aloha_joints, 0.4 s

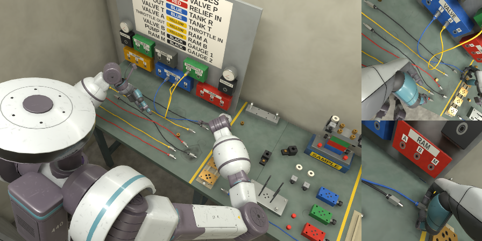R joints 64 41 -59 96 28 -60 47, 780 -180 799, 4 0 -100, 99 10 4, 7, tips 24 38 133, 26 78 135, 8 54 93. L joints 37 35 -12 119 69 -99 106, 573 136 966, -17 -90 -40, -39 -31 87, 15, tips 21 -33 153, 23 -83 155, 8 -54 93. Torso joints 499. Base. Camera -71 -464 2067, 50 32 -80, 56 -83 2
[0.642, 0.606, -0.201, 2.083, 1.206, -1.721, 1.855, 0.13, 0.021, -0.033, 0.153, 0.023, -0.083, 0.155, 0.008, -0.054, 0.093, 1.109, 0.718, -1.036, 1.667, 0.496, -1.055, 0.821, 0.06, 0.024, 0.038, 0.133, 0.026, 0.078, 0.135, 0.008, 0.054, 0.093, 0.499, 0.000, 0.000, 0.000]

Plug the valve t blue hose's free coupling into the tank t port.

[0.642, 0.606, -0.201, 2.083, 1.206, -1.721, 1.855, 0.13, 0.021, -0.032, 0.153, 0.023, -0.083, 0.156, 0.008, -0.054, 0.094, 1.109, 0.718, -1.036, 1.667, 0.495, -1.054, 0.820, 0.01, 0.024, 0.041, 0.133, 0.027, 0.071, 0.135, 0.008, 0.054, 0.093, 0.499, 0.000, 0.000, 0.000]
